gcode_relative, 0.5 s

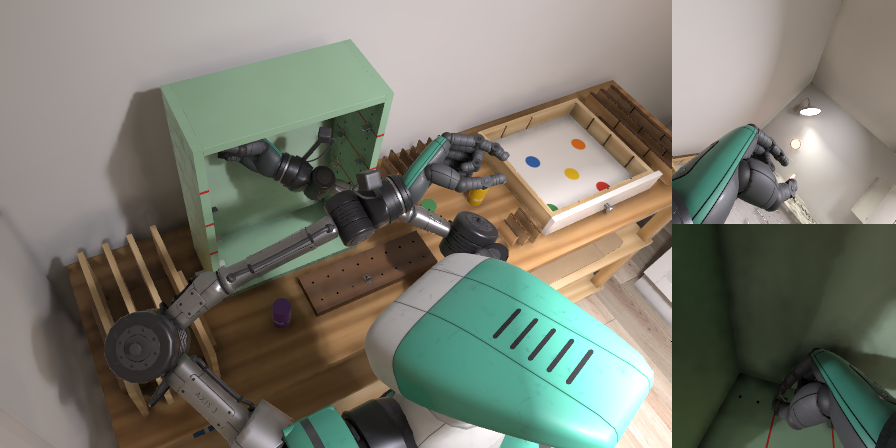R 650 144 395, 2 90 43, 100 2 -9, 2, tips 15 34 125, 16 58 126, 7 44 68, -10 41 61, -22 40 55. L 282 -159 575, -63 -77 11, -76 58 -30, 9, tips 15 -30 124, 15 -65 125, 7 -43 74, -10 -40 66, -22 -39 59. Base. Camera -32 327 1126, 47 -34 -81, -46 -88 10

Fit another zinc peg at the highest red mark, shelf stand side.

T1 G91 G1 X-3.1 Y8.3 Z1.3 A0.1 B-1.3 C-0.8 S0.0
T2 G91 G1 X0.0 Y0.0 Z0.0 A0.0 B0.0 C0.0 S9.3
